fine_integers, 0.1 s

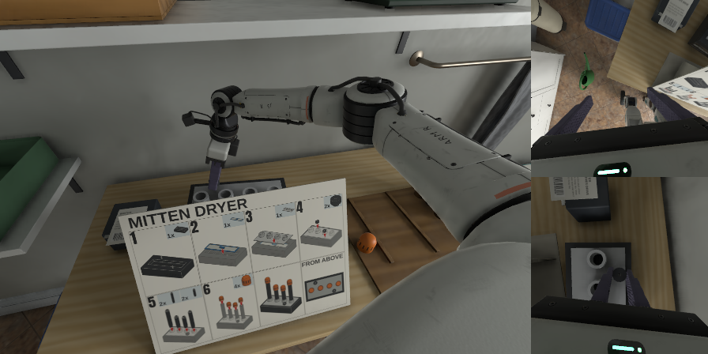R 641 -176 106, 16 22 -96, 82 -57 0, 30. L 381 260 275, 0 0 -100, 20 -98 0, 128. Base. Head -32 42. Camera 141 -44 570, 63 -39 -67, -53 -85 0
64150,-17612,10649,-26493,-13903,-3701,3004,38075,25960,27530,-31249,-3119,21,12800,0,0,0,-5588,7339

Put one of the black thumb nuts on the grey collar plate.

64149,-17612,9849,-26497,-13905,-3709,2014,38071,25963,27533,-31249,-3117,19,12800,-7,-5,1,-5585,7338
